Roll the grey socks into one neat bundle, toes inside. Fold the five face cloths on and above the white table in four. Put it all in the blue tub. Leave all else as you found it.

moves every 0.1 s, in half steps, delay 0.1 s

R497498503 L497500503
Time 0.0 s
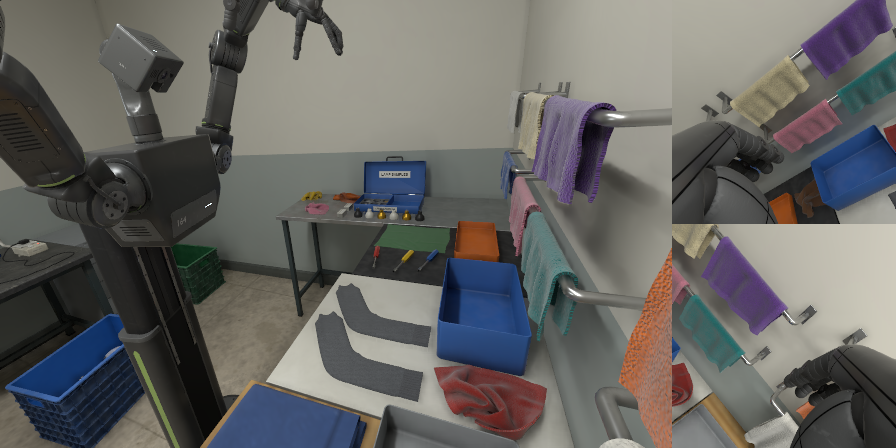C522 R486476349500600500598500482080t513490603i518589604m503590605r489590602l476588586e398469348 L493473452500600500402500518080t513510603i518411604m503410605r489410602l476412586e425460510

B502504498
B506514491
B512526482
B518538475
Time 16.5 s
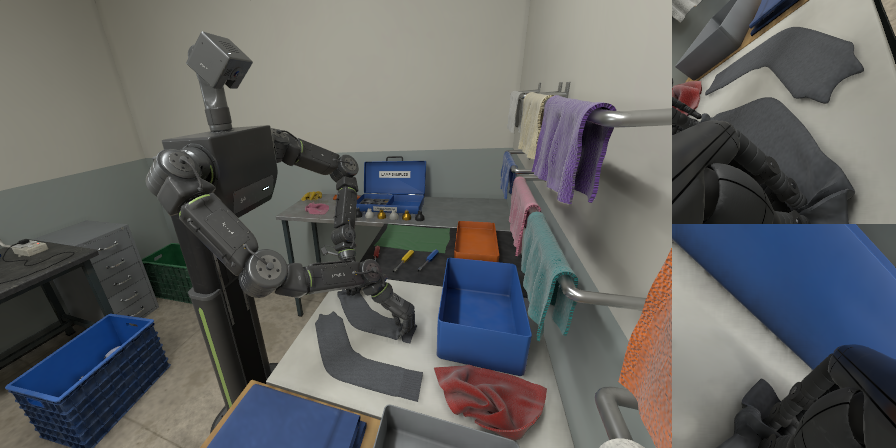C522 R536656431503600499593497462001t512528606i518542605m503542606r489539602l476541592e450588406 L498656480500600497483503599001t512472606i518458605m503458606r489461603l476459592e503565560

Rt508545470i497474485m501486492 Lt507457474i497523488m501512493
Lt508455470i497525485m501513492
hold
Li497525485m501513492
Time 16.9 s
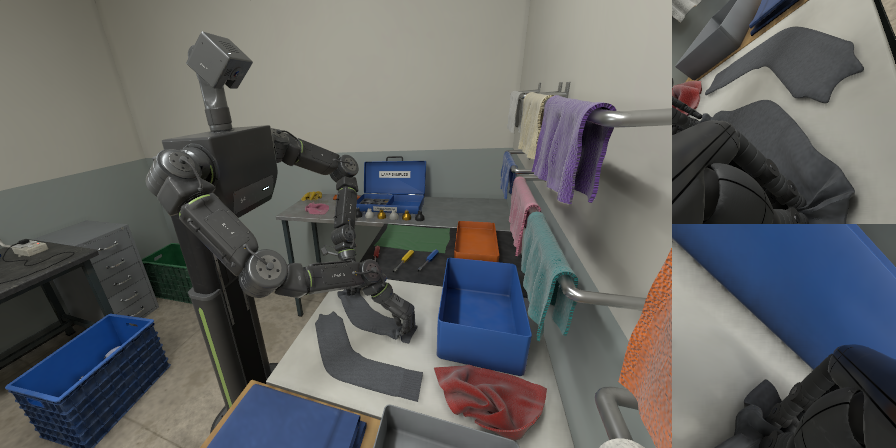C522 R536657431503600499593497462000t513530605i518542606m504543606r489538602l477540592e450588406 L498657480500600497483503599000t512470605i518459605m504459605r489462603l476460592e503565560

hold
hold
Rm500486492
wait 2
R498494499 L498494501
R496484499 L498484499
R493468498i496474484 L495468495
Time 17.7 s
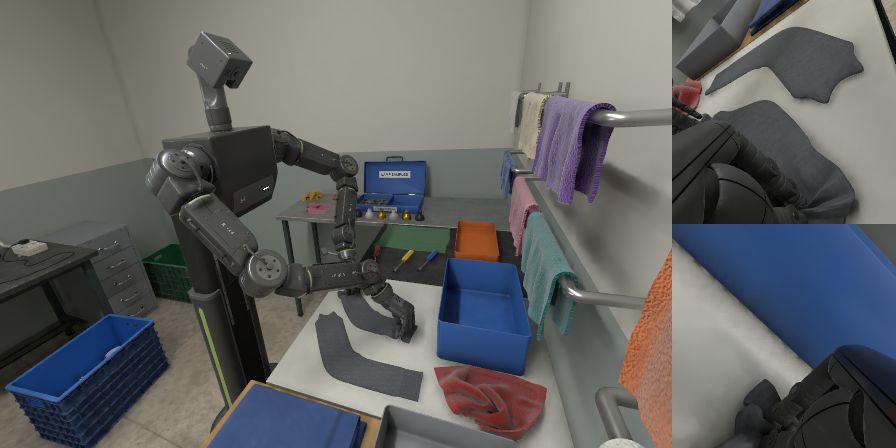C522 R536656431503600499593497462000t513531605i518542606m504542606r489538602l477540592e450588406 L498656480500600497483503599000t512469605i518458605m503459605r489462603l476460592e503565560

R490450494 L490452492
R485438492 L485440490
R480432489 L482434486e517462502
R477432483 L480430479e518464497
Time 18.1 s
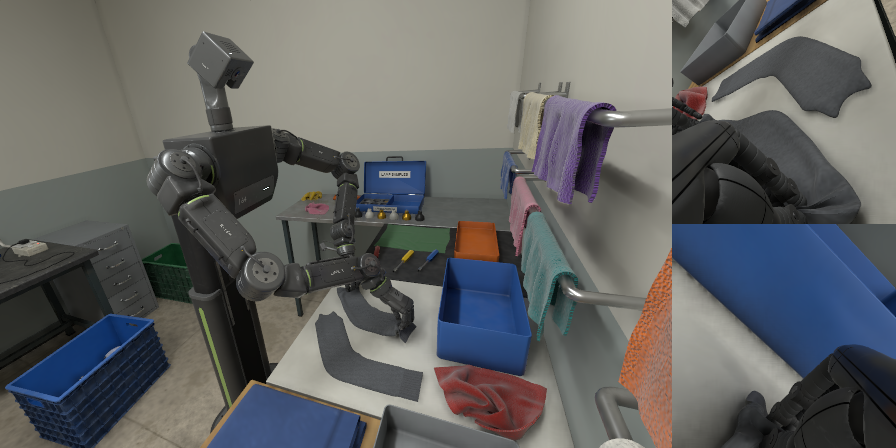C522 R535650431503600499593497462000t513531605i518543606m504542606r489538602l477540592e448588402 L498650479500600497483503598000t512469605i518458605m503459605r489462603l476460592e504562562

R475430476 L476430473e518468491
R469430469 L470430467e519474485
R465430462500500500500 L466432459e521480478
R461438455 L463436454e521488470
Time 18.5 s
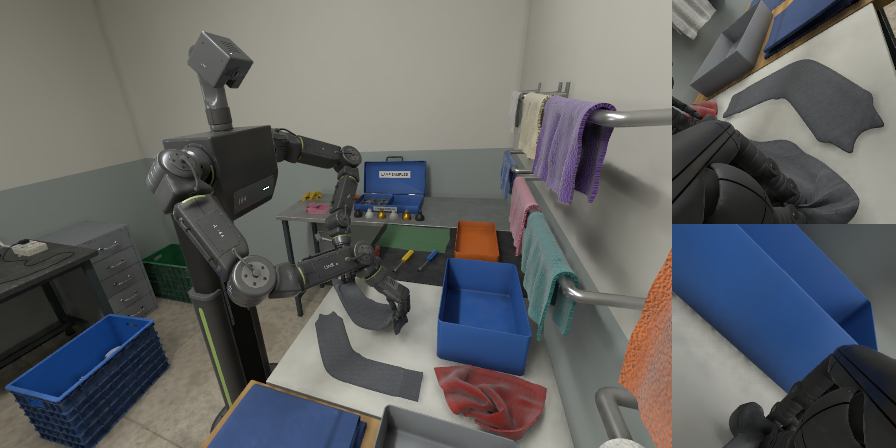C522 R531639428503600499592497462000t513531605i518543606m504542606r489538602l477540592e445586394 L494639475500600497483503598000t512469605i518458605m503459605r489462603l476460592e506556561

R459446449 L460444451e521496461
R459460447 L461458448e521504453
R461474446 L461474446e518514445
R460486444 L462486444e515522440
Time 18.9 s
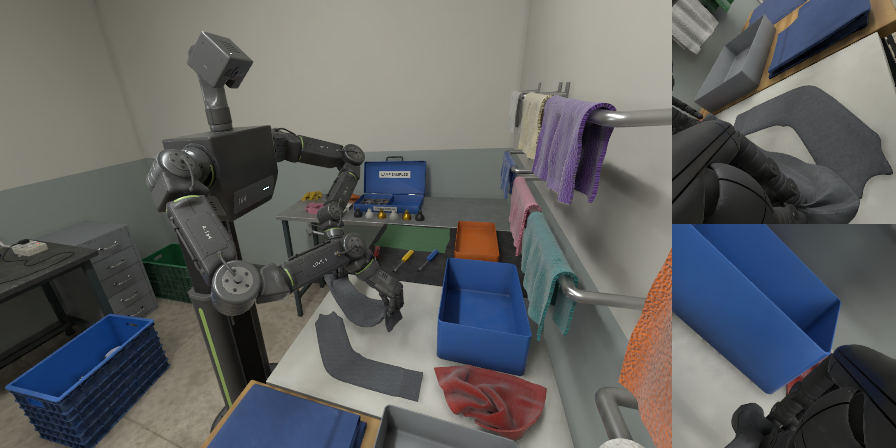C522 R525630420503600499592496462000t513531605i518543606m504542606r489538602l477540592e440583385 L489630467500600497483503598000t512469605i518458605m503459605r489462603l476460592e510555555

R462492444 L462494444e512526437
R462496442 L462496442e509528433
R463498440 L461498440e507530432
R462498438e458478458 L462498438e504530429
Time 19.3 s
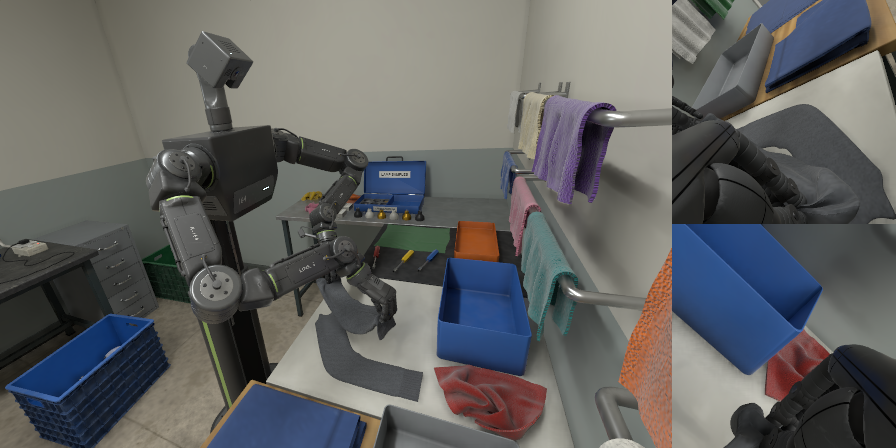C522 R519628411503600499592497462000t513531605i518543606m504543606r489538602l477540592e433581378 L483628458500600497483503599000t512469605i518458605m503459605r489462603l476460592e512559545

R462500436e456476458 L462500436e501528425
R461500434e454474459 L461500434e498526422
R461500432 L461498432e495526421
R460498430 L460498430e492524417
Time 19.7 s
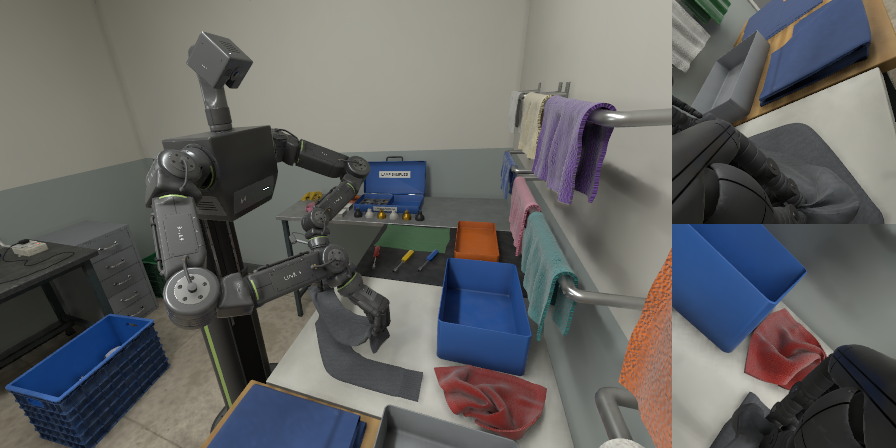C522 R514628401503600499592497462000t513531605i518543606m504542606r489538602l477540592e425577371 L477628448500600497483503599000t512469605i518458605m503459605r489462603l476460592e512564534

R460498428 L458498428e488522416
R462498429 L460498430e484520419
R465498433 L463498433e482518426
R470498442 L470498444e483514438
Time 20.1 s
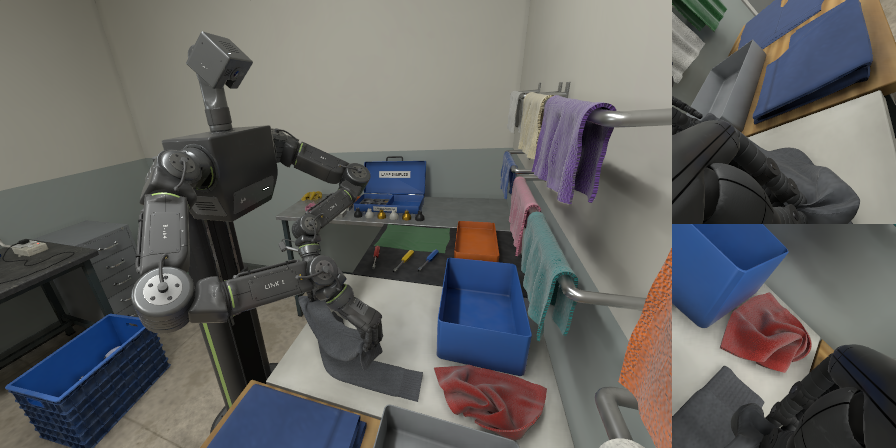C522 R508628389503600499592497462000t513531605i518543606m504543606r489538602l477540592e417573365 L471628436500600497483503599000t512469605i518458605m503459605r489462603l476460592e511568520

R475498455 L475498455e487510452
R484498471 L484498471e492506469
Le495502483
hold
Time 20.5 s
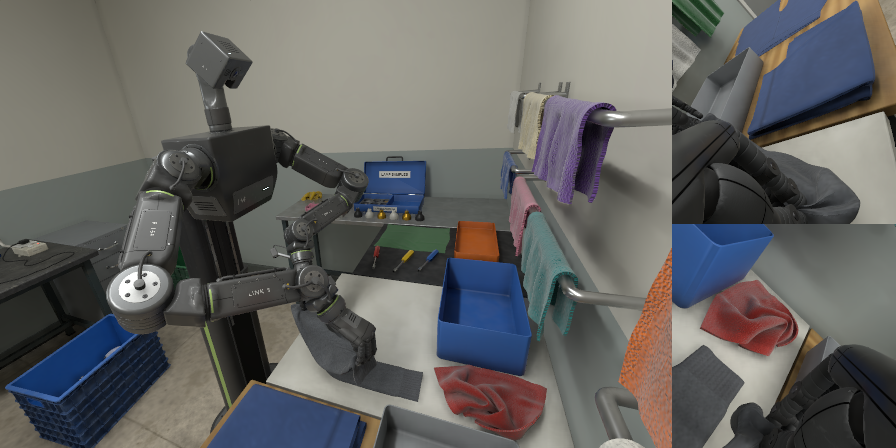C522 R503628380503600499592497462000t513531605i518543606m504543606r489538602l477540592e412569362 L467628428500600497483503599000t512469605i518458605m503459605r489462603l476460592e508570511

hold
hold
hold
hold
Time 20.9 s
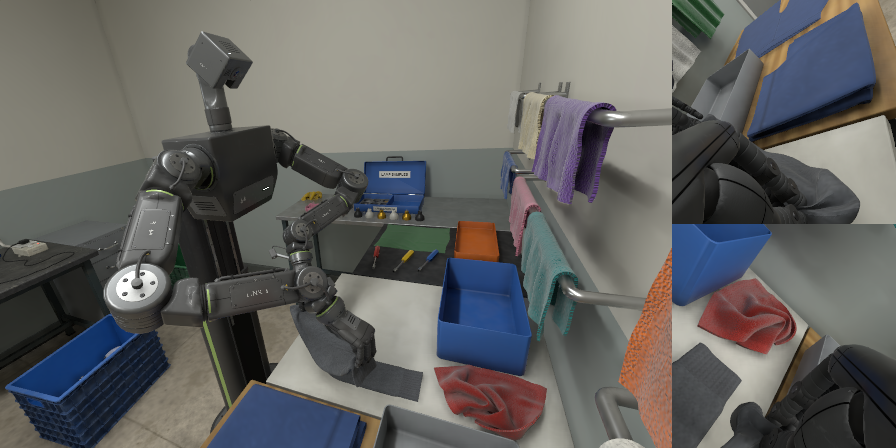C522 R503628380503600499592497462000t513531605i518543606m504543606r489538602l477540592e411569361 L467628427500600497483503599000t512469605i518458605m503459605r489462603l476460592e508570510

L499500504
R499498504 L500500506
hold
hold
hold
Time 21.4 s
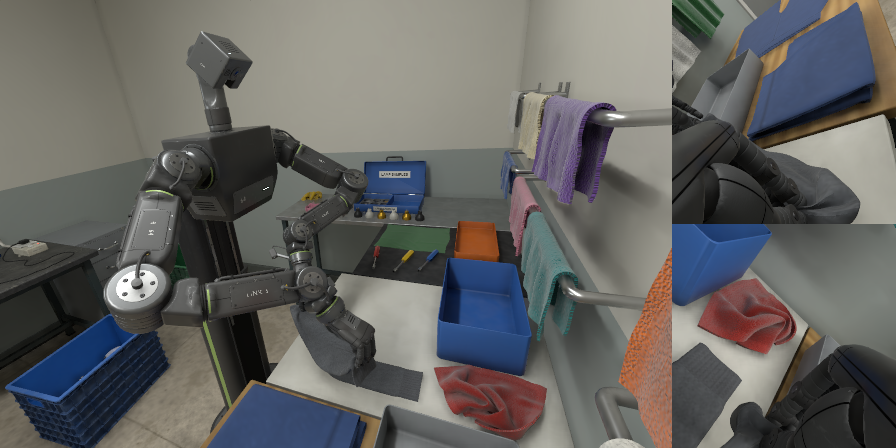C522 R503628380503600499592497462000t513531605i518543606m504543606r489538602l477540592e411569361 L467628428500600497483503599000t512469605i518458605m503459605r489462603l476460592e508570511

hold
R503502505 L503504503
R506506509 L507508504
R511512511 L515514508
R514518515 L520518511
R517522518 L524522512
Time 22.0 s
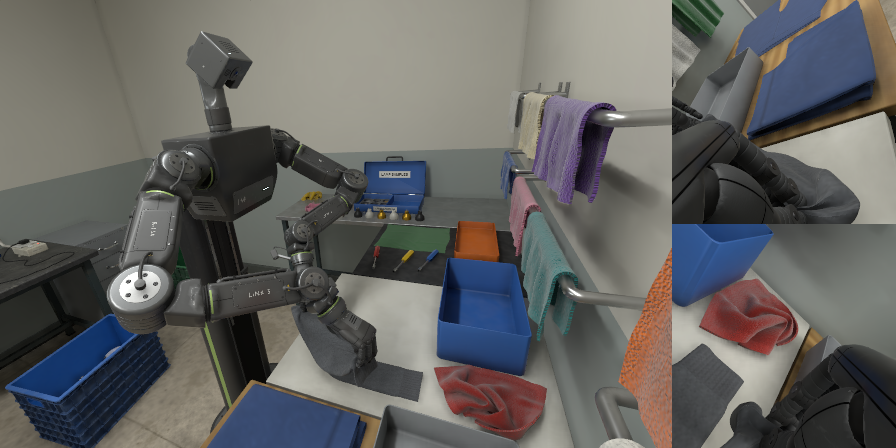C522 R504629381503600499592497462000t513531605i518543606m504543606r489538602l477540592e412570362 L468630428500600497483503599000t512469605i518458605m503459605r489462603l476460592e508570512

R520526520 L524526512
R522528521 L526528514
R522530521 L526530514
R520530520 L525530514
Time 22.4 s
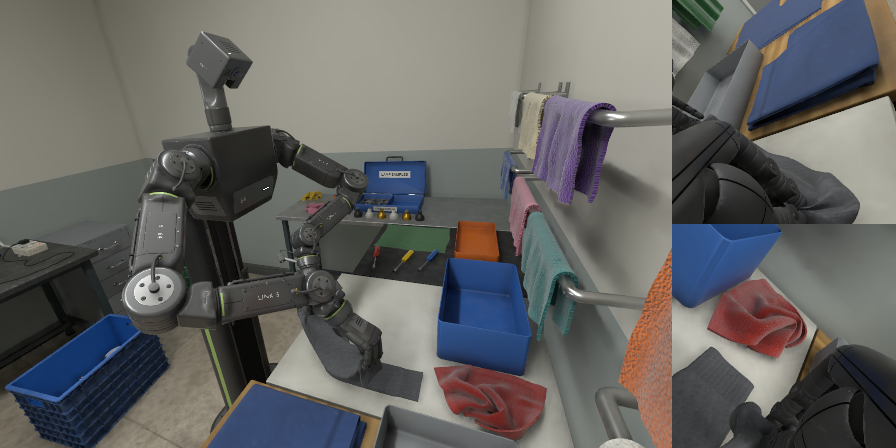C522 R507634383503600499592497462000t513531605i518543606m504543606r489538602l477540592e416573365 L472634429500600497483503599000t512469605i518458605m503459605r489462603l476460592e508570515

R520530520 L523532515
R518530520 L523532515
R517532518 L521532515e499504513
R517532518 L521532515e499504511
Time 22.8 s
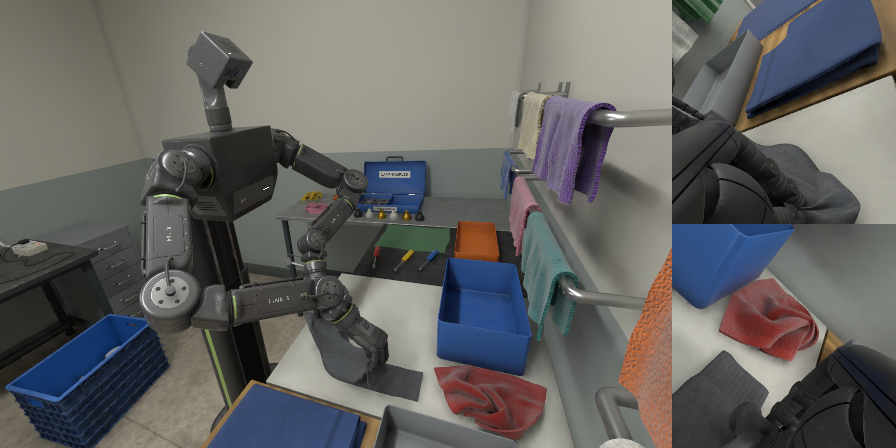C522 R511639386503600499592497462000t513531605i518543606m504543606r489538602l477540592e419577368 L476639431500600497483503599000t512469605i518458605m503459605r489462603l477460592e508572518

R517534516 L518534514e497506511
R517534518 L518534514e495508512
R515534517 L516536514e495510512
R515534517 L516536514e494510510
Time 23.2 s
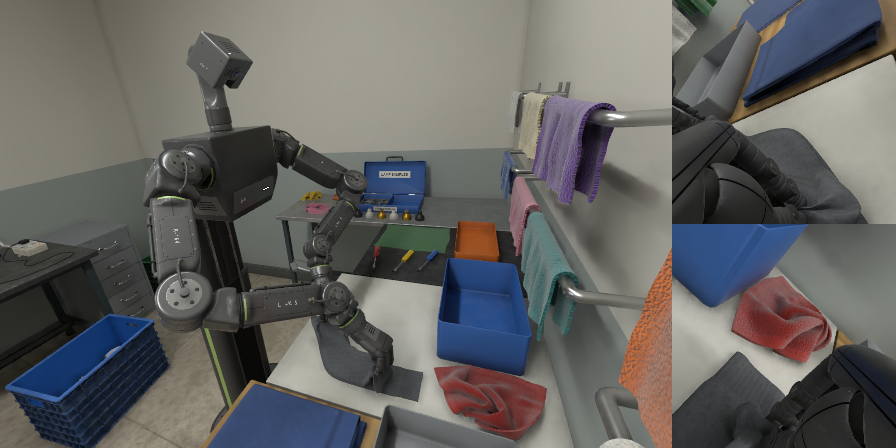C522 R514644388503600499593497462000t513531605i518543606m504543606r489538602l477540592e423580372 L479644433500600497483503599000t512469605i518458605m503459605r489462603l476460592e508573520

R514534515 L514536515e494510510
R512534515 L514534513
R510532514 L512532513
R507526511 L509526512
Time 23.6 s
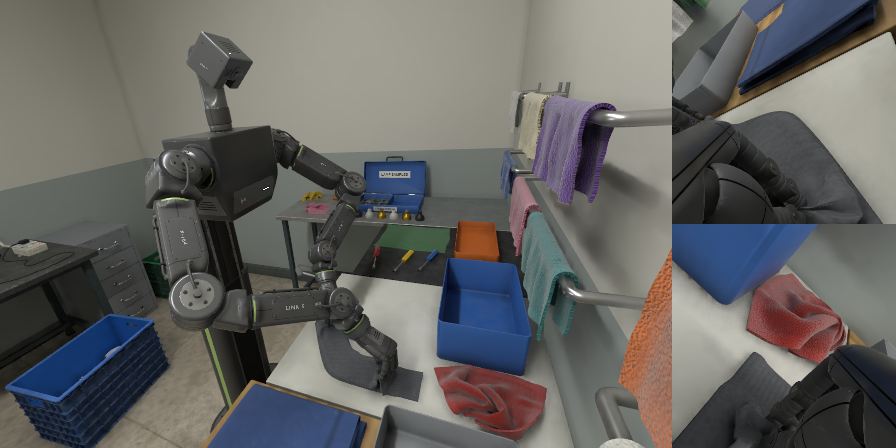C522 R517650391503600499592497462000t513531605i518543606m504543606r489538602l477540592e426583376 L482650435500600497483503599000t512469605i518458605m503459605r489462603l476460592e507574521

R506520509 L506520509
L503512505
hold
hold
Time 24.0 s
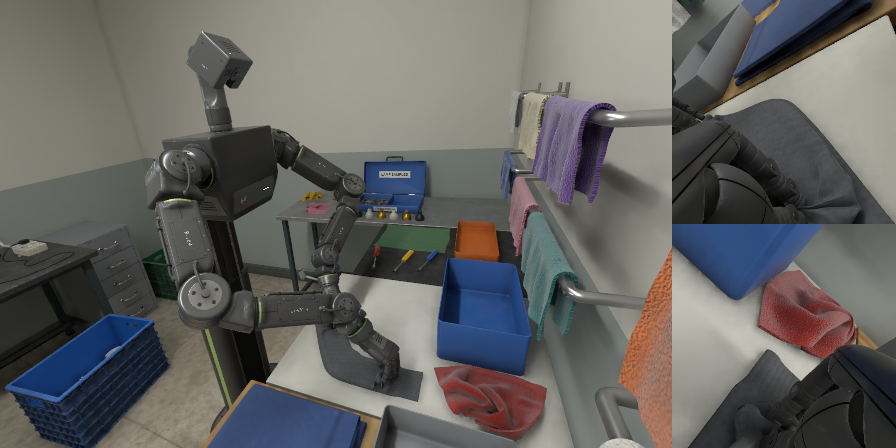C522 R518654392503600499592497462000t513531605i518543606m504543606r489538602l477540592e427584378 L483654437500600497483503599000t512469605i518458605m503459605r489462603l476460592e506576522

hold
hold
R502500499t506539475i497477487m500490493r499503501l499502501 L498502507t507461475i497522488m501509494r499497500l499498501
R506502498t502518491i499497497m499505498r499512502l497511502 L499504511t503482491i499502498m500494499r499487502l497488502
R510504497t500489500i500521502m498523501r498524502l498525501 L497504513t501512500i500479502m499479501r499475501l499474501
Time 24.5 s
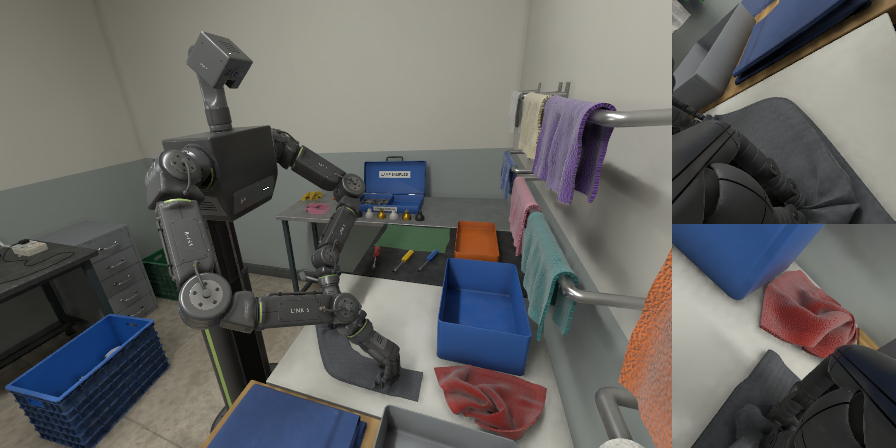C522 R518654392503600499592497462000t513531605i518543606m505543606r489539602l477540592e428585378 L483654437500600497483503599000t512469605i518458605m504459605r489462603l476459592e505576523

R510502497t500476500i500526500m498522500r500526500l500526500 L497502513t500524500i500474500m498477501r500474500l501473500
R510502497t500470501i499525499m498518500r501517499 L495502514t500531501i499477499m499481500r501480499
R510500497t500482500i499513498m500511499r502509499l501510498 L495500512t500526498i499486498m500487499r501489498l501491498
R508498498r501506499l502506498 L495500512t500510499i500495499l501496498
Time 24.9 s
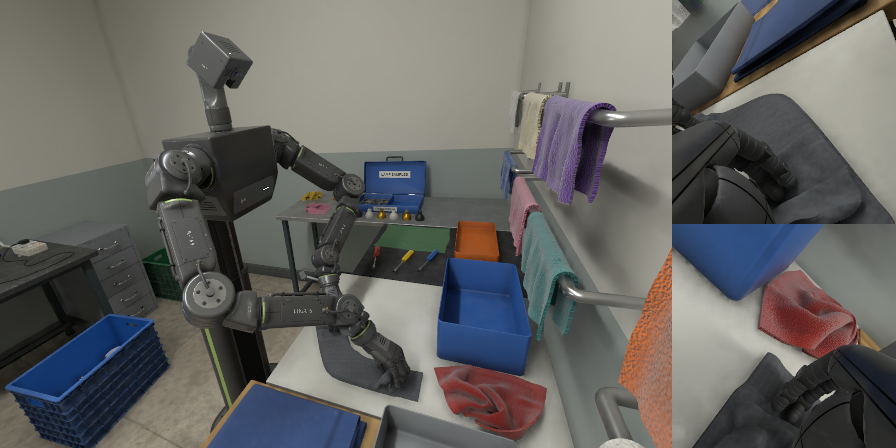C522 R520655391503600499592497462039t513514605i518566606m504565606r488565603l475567593e429585379 L483655439500600497483503599038t512486605i518435606m504436606r489434603l475431593e505577524

R508498498t499500500m500503500 L497498511t500499500
R507498496t500501500i500499500 L497498513t500495501m500499500r500499500
R509498495t500501500 L497498513
R510496497 L497498513t500498500
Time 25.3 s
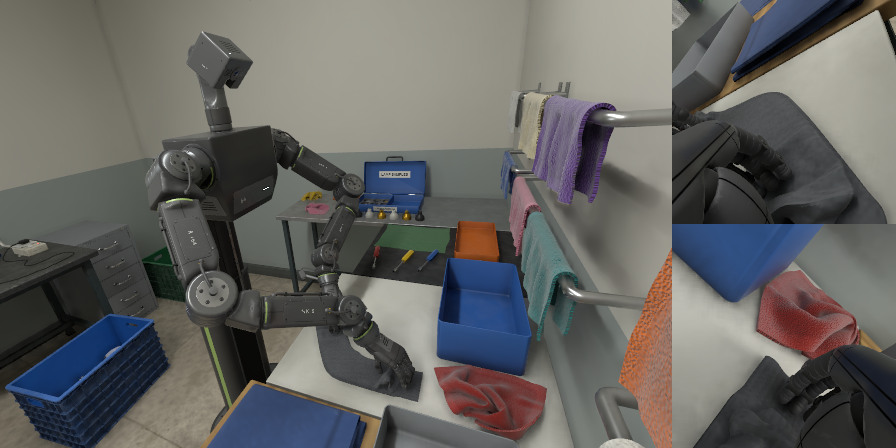C522 R521655391503600499592497462051t512507605i517571605m503571605r489571602l477573591e430585380 L483655440500600497483503599052t513494604i518429605m503429605r489430602l476428591e505577526

R510496497 L497496511
R508492498 L497494511
R508488498 L496490509
R506484498 L499484511
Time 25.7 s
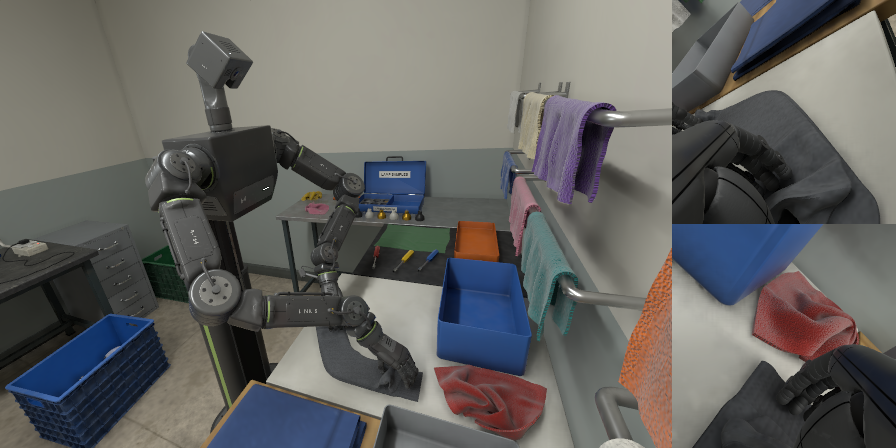C522 R523655390503600499592497462050t513508604i517570605m503571605r489571602l477573591e432584380 L482655442500600497483503599050t513492604i518429605m503429605r489429602l476427591e505577528

R506480498 L499480511
R505476497 L497476513
R503472495 L495476514
R502470491e502482485 L495474518
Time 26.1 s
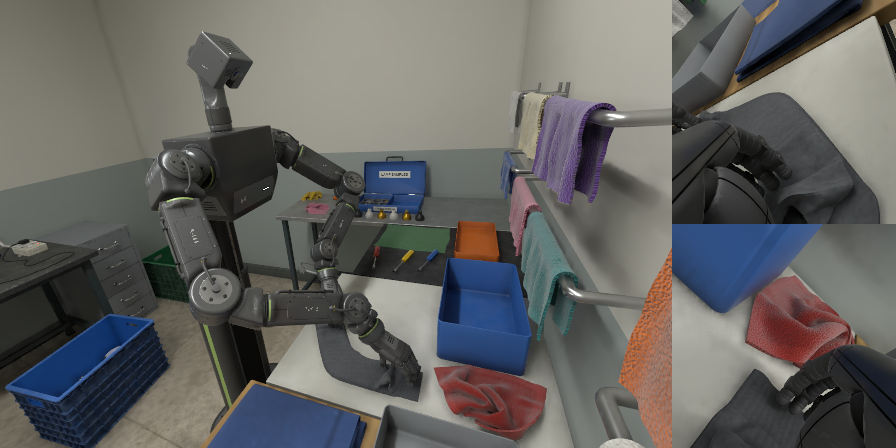C522 R524652389503600499592497462050t513508604i517570605m503571605r489571602l477573591e432583380 L482652444500600497483503599050t513492604i518429605m503429605r489429602l476427591e506575530

R499468488 L495472520
R496466485 L494470522e511480518
R495464483 L494468524e512478520
R492460479 L495466526e511478524
